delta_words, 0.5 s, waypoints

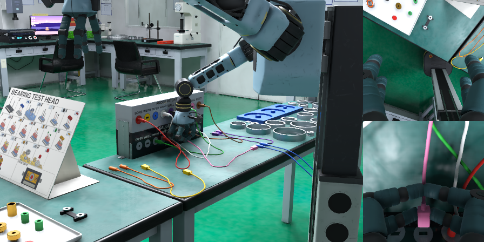R 7 510 1720, -2 100 0, -64 -1 -76, 0, tips 19 -4 107, 19 5 107, -19 13 107, -19 -13 107. L -237 95 1094, 0 100 0, 20 0 98, 112, tips 19 66 131, 19 -66 131, -19 -66 131, -19 66 131. Base. Camera 538, 0 24 97, 100 0 0

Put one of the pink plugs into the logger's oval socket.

R left 6 away 6 cw 1 tipright 1t500514486i500480477m500479481r500521481 L left 1 B500500500
